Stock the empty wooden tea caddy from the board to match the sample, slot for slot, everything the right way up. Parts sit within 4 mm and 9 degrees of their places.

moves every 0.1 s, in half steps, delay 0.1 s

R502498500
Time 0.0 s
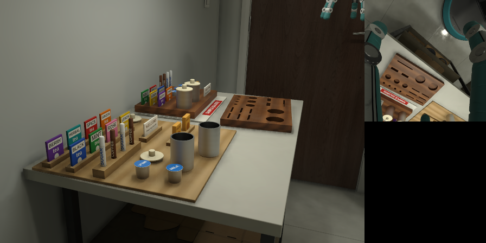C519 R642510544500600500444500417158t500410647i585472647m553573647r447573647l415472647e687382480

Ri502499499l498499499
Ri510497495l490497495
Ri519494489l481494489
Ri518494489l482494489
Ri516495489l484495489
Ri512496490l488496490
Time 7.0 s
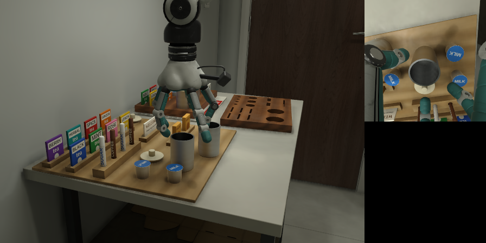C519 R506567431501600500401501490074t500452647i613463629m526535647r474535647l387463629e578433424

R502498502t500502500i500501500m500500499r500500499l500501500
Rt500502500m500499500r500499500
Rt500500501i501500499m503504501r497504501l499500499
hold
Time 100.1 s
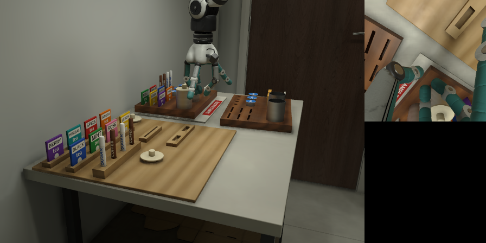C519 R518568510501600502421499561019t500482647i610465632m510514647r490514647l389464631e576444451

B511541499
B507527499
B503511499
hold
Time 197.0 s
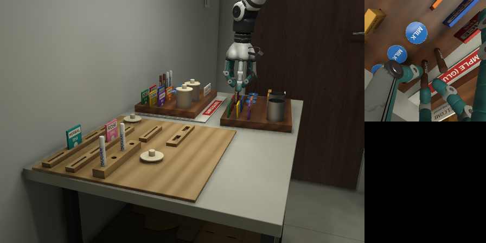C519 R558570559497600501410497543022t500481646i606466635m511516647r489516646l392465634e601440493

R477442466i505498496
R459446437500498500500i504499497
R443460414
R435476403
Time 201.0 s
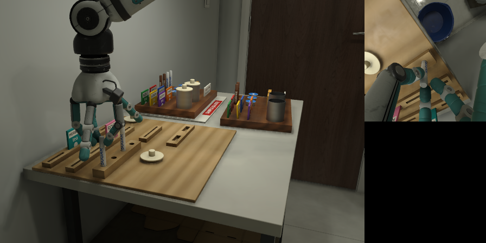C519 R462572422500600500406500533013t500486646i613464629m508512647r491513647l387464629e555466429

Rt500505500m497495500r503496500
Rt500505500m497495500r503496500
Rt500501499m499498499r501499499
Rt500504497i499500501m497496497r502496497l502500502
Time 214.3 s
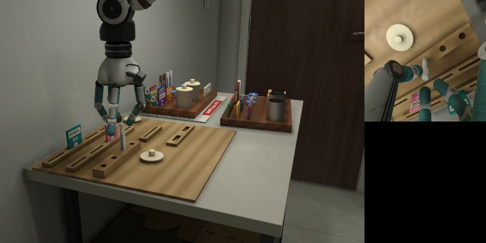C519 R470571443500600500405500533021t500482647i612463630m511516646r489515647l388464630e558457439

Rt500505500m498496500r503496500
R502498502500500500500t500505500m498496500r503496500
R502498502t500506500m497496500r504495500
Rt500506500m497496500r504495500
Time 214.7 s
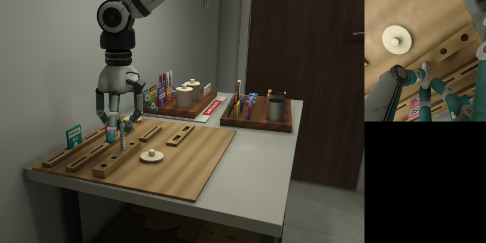C519 R470572443500600500406500533011t500488647i611464631m509512647r492511647l388464630e558458439

Rt500501499m498498500r501499499
Rt500504497m498497498r503496497l501500500
Rt500507495i499500501m496495496r504494495l505501504
Rt500509494i495502504m496495495r505493495l506502505
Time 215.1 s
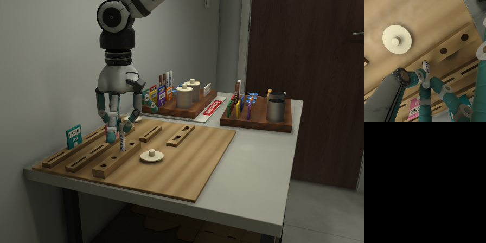C519 R470572443500600500406500533008t500489647i611464631m508511647r493510647l389464630e558458439

Rt500508495i493502506m496495496l506502505
Ri493502506l506502505
Ri494502505l506502505
Ri495502504r504494496l506502504
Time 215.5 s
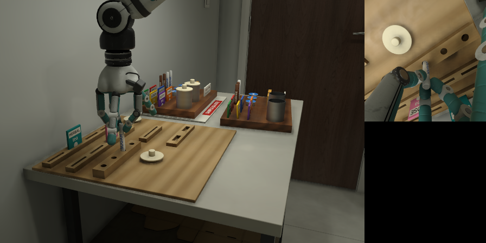C519 R470573443500600500406500533007t500490646i604466637m508511646r493509647l395466636e558458439

R502494502l506502504
R502474502l507502504
R504450502i499500501l507502504
R506422506l507502504
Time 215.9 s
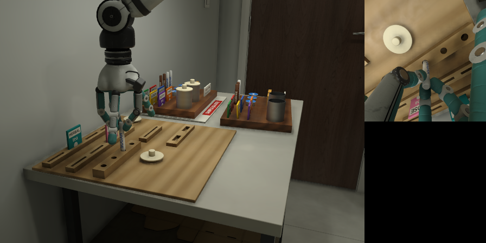C519 R470569443500600500406500533007t500490646i601468640m508511646r493510647l403468641e560455439

R513406515l507502504
R527402538
R543412561
R556436580
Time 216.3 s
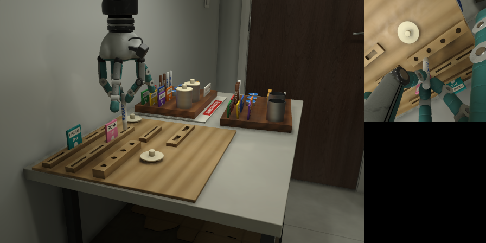C519 R474550449500600500406500533007t500490646i600467640m508511646r493510647l410471645e568442442

R565462591500498500500
R569482597
R570494599
R570498601
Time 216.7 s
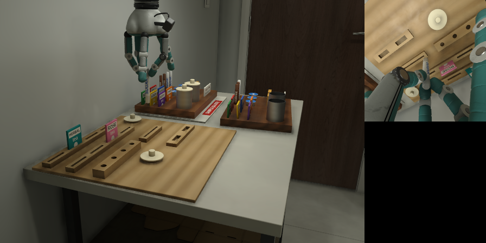C519 R488543469499600500405499532007t500490646i600467640m508511646r493510647l411471645e578432450

R572498601500498498500
R572498601
R572498599502498500500
R570498599
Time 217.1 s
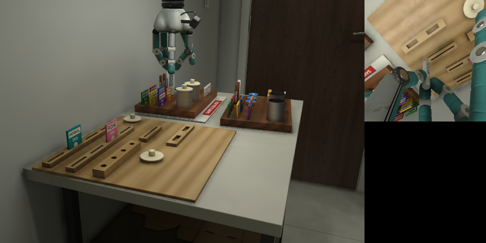C519 R503543491500600499405500531007t500490646i600467640m508511646r493510647l411471645e586428458

R570498599
R572500599500498500500
R572498599
R570498601
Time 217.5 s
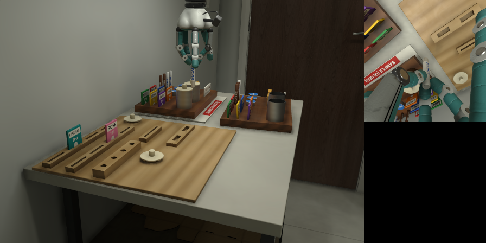C519 R518543513499600499405500530007t500490646i600467640m508511646r493510647l411471645e592427467

R570498599502498498500
R570498599
R570498599500498500500
R570500599
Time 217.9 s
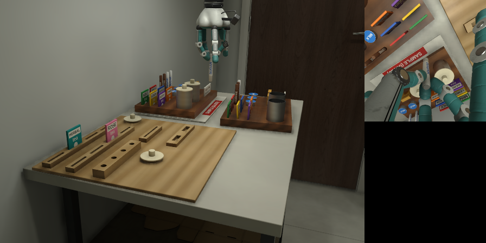C519 R533543535500600500404500529007t500490646i600467640m508511646r493510647l411471645e598429476

R570498599502498500500
R569498597
R569498597
R569500597
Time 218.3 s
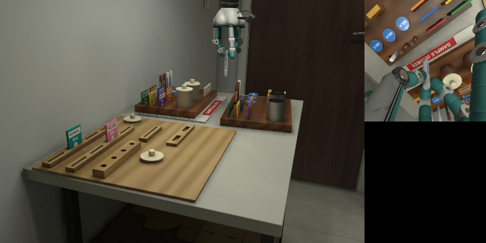C519 R548543557500600499404500527007t500490646i600467640m508511646r493510647l411471645e602433486

R567506593
R551540570
R533576544
R516588521502498500500
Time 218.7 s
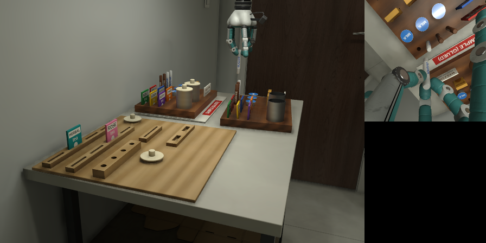C519 R561549575500600499404500527007t500490646i600467640m508511646r493509647l411471645e605442497

R506578506
R502558498
R500538496
R500518498
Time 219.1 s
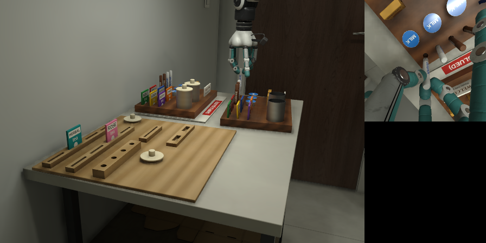C519 R562565578500600500404500527007t500490646i600467640m508511646r493509647l411471645e603448501

R502504498500500500500
R502498498
hold
hold
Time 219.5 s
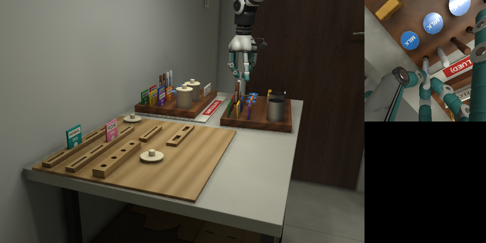C519 R562567578500600500404500527007t500490646i600467640m508511646r493509647l411471645e603449501

hold
R500496496
R500496494
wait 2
Rt500507497i499500500r505494496
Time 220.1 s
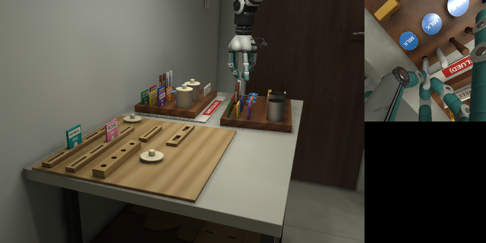C519 R562566577500600500404500527007t500490646i600467640m508511646r493509647l411471645e603449501

hold
R502500498i499501501
R504502498502500502500i496502502m496494496
R506504498502500504500
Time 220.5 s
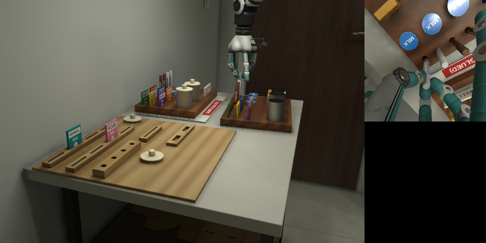C519 R562567577499600500404499527007t500490647i599468641m508511646r493510647l411471645e603449501

R504506498t500507496i498500501
R502510498i497501501
R502510498i496501502m496495497
R502510498i497501502
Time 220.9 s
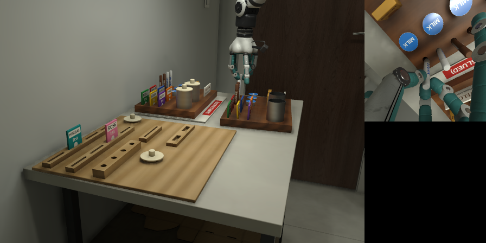C519 R563568577498600501404498527007t500490647i593470643m508510646r493509647l411471645e603449502

R502514496i496501502
R500494498
Ri499500500m495493495r503498498
Ri499500500m495492495r502499499
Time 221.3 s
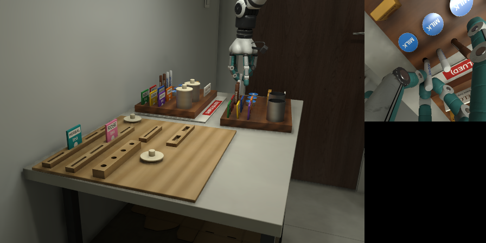C519 R562568577498600501404498527006t500490647i590471645m508512647r494507645l411471645e603449501

hold
hold
hold
R502492498
R502488498
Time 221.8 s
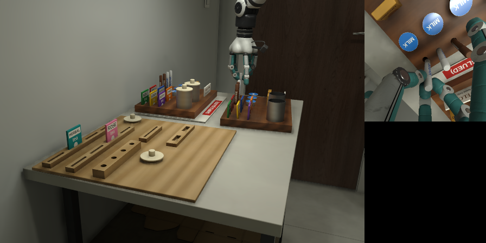C519 R563568577498600501404498527006t500490647i589471645m508512646r494507646l411471645e603449501

Rm496491495
hold
hold
hold
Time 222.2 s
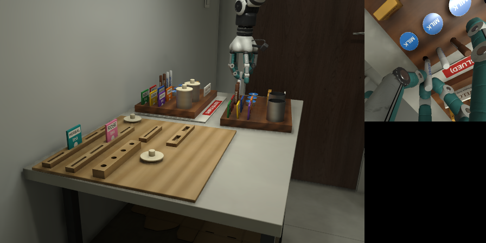C519 R563567577498600501404498527006t500490647i589471645m509511646r494507646l411471645e603448501

hold
R502500500500500496500t501507496r502500500
R504504502499500492500
R502506502
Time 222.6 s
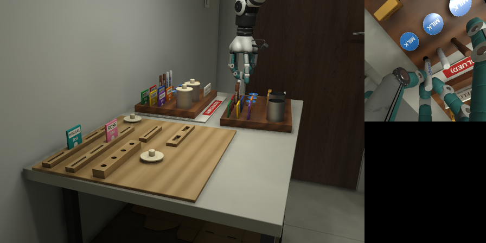C519 R563568577500600500404500527006t500490647i589471645m509511646r494508646l411471645e603450502

R502508500500500498500
R502510498
R502510498
R500508498
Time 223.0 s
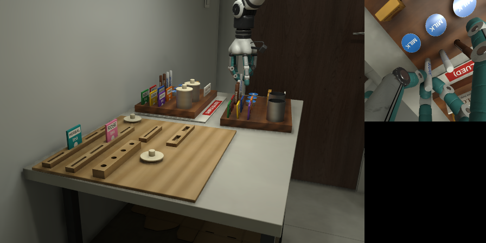C519 R563570578502600500404502527006t500490646i589471645m509511646r495508646l411471645e602451502

R502498498
R502496498
hold
hold
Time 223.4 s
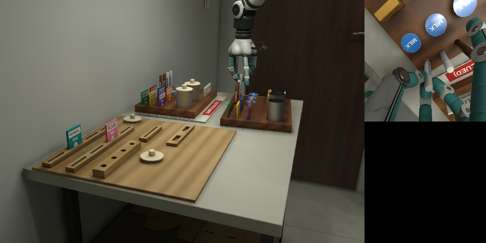C519 R563570578502600500404502527006t500490646i589471645m509511646r495508646l411471645e602451502

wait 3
R502504496t501507496r501500499
R502508496
R502512498t501506497
R502516498
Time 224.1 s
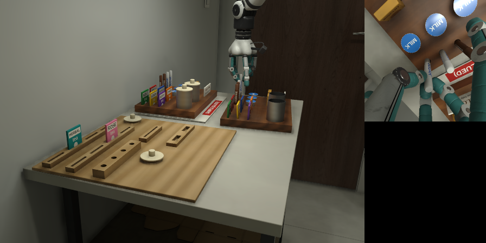C519 R563570578502600500404502527006t500491646i589471645m509511646r494509646l411471645e602452503

R502514498t501506497m495492495r503495497
R500504498t500504498m496497498
Rt500503498m497500499
Rt500498502i524493484m500504503r500500501l477493484
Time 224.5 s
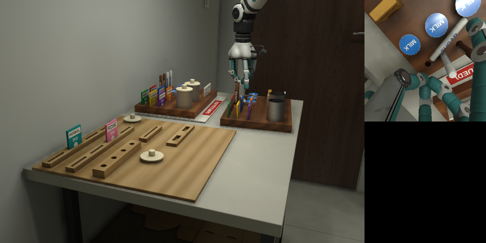C519 R563573578502600500404502527000t500495644i589471645m507506644r494507645l411471645e602453503

R502498498t500500502m498501502r502498501
Rt500501502
Rt500495501m499501501r499502500
Rt500490500i502499498m502505500r497505499
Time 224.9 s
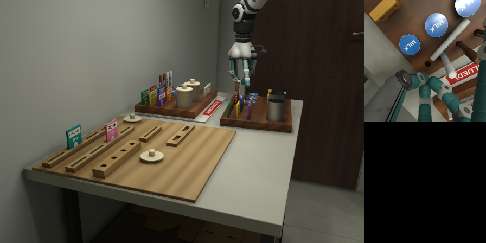C519 R563573578502600500404502527001t500494647i612464630m507508647r494507648l389464631e602453503

Rt500487500m504507500r494509500
Rt500490500m504507500r495508500
hold
hold
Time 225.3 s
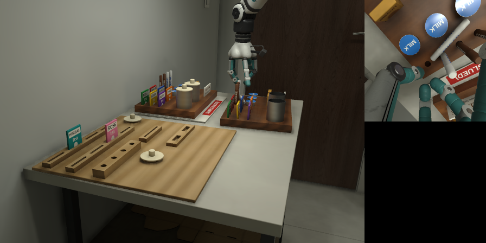C519 R563573578502600500404502527020t500481646i613464629m511514647r489515647l388464629e602453503

Rr500501500
hold
hold
R500474498t500497500m502503500r498502500
R497450492t500496500m502504500r498503500
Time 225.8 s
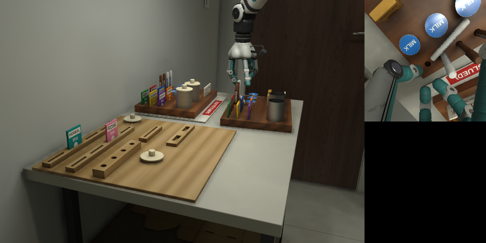C519 R563571578502600500404502527024t500480646i613463629m512516647r488517647l388464629e602452503

R483444463
R465454428500502500500
R449468406
R442482394500502500500
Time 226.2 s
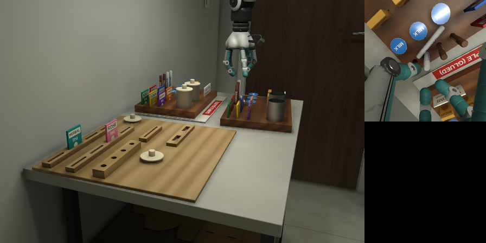C519 R556562565502600501404502528031t500476646i613463629m514519647r486519647l388464629e600441494

R442490388498504500500
R442492388
R440494388500504502500
R440496388500504502500
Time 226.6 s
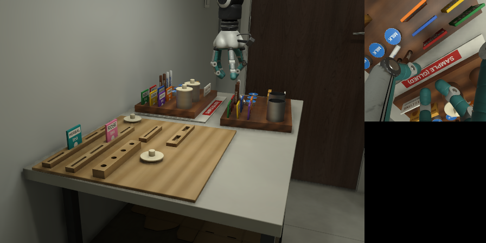C519 R542560540502600501405501530031t500476646i613463629m514520647r486519647l388464629e595434481

R442496388498504500500
R442496390498504500500
R442496390498504502500
R442498390498504502500
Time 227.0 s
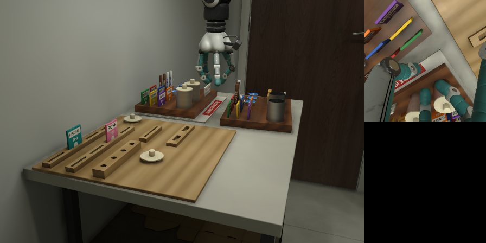C519 R529560516502600500406501533031t500476646i613463629m514520647r486519647l388464629e590430470

R440498390500504502500
R442502390500504500500
R442504390498504500500
R442504392498504502500
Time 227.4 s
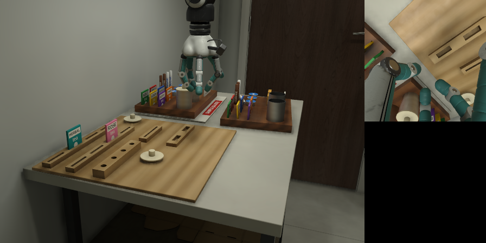C519 R515560491502600501407501536031t500476646i613463629m514520647r486519647l388464629e584430459

R442506392498504502500
R442510392498504502500
R442516392498504502500
R442520392
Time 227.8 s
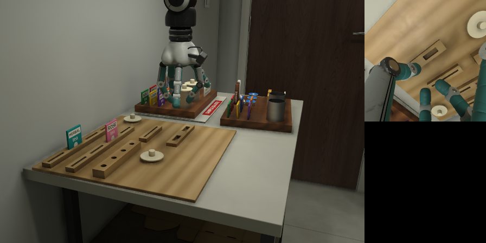C519 R502563467501600500408500540031t500476646i613463629m514520647r486519647l388464629e577434449

R444530396500502502500
R449538404
R460550423498502502500
R472556444
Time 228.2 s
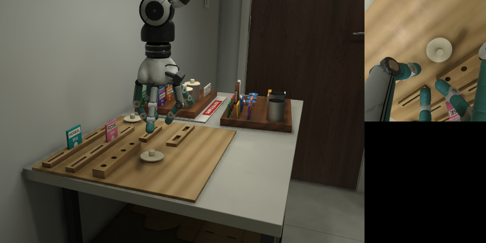C519 R490572446500600501409500541031t500476646i613463629m514520647r486519647l388464629e567443440

R484550471
R495536490
R502518498
R504504500500500500500
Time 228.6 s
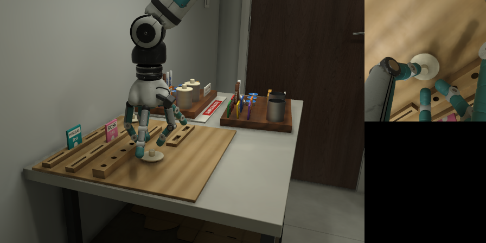C519 R487581442500600500409500541031t500476646i613463629m514520647r486519647l388464629e563449438

hold
hold
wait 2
R502498504
R502498506
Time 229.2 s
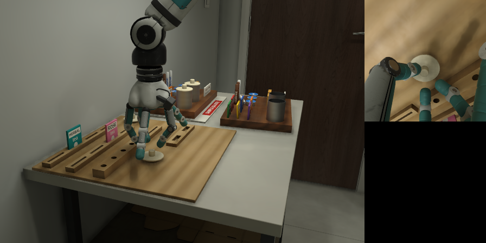C519 R488581442500600500409500541031t500476646i613463629m514520647r486519647l388464629e563449438

hold
hold
hold
R502514500t500503500m498497500r502497500
R502530500t500505500m497495500r503495500
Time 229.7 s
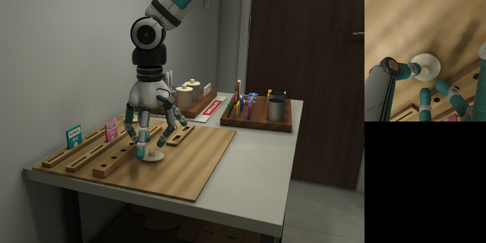C519 R488581442500600500409500541031t500476646i613463629m514520647r486519647l388464629e562450439

R502530500
R502518502t500505500m497495499r503495499
R502506502t500505500m497495499r504495499
Rt500505500m497495500
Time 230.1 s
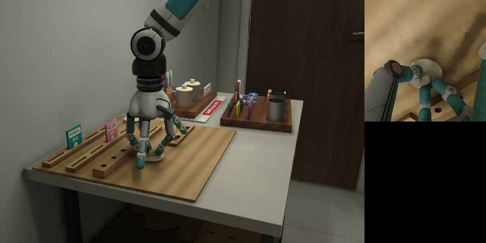C519 R488587442500600500409500541019t500482647i613463629m510514647r490514647l388464629e561453439

Rt500505500m497496500r503496500
Rt500505500m497496500r503496500
Rt500502499m499498499r501499499
Rt500505496i498500501m497496497r503496497l502501502
